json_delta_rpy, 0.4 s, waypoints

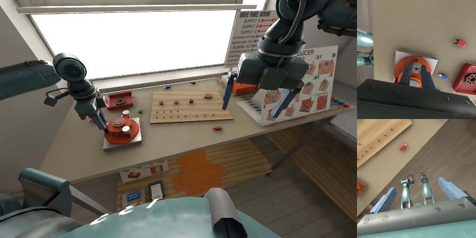R 408 -86 219, 0 0 -100, 0 -100 0, 110. L 365 385 82, 0 0 -100, 85 53 0, 23. Base. Camera 109 21 424, 71 19 -68, 26 -97 0

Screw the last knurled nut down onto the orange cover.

{"right": {"position": {"x": -0.1, "y": 0.3, "z": -0.1}}, "left": {"position": {"x": 0.7, "y": 1.2, "z": 0.0}, "rotation": {"roll": -0.1, "pitch": 0.0, "yaw": -50.7}, "grip": 0.18}}
